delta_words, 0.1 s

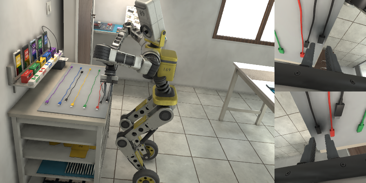R -105 741 1836, 0 91 42, -100 0 -1, 23. L -97 740 1390, 0 91 -42, 100 0 2, 25. Base. Camera 792, 6 45 89, 99 -13 0

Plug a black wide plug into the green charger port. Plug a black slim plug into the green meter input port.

R down 6 L right 1 down 7 near 2 B500500500
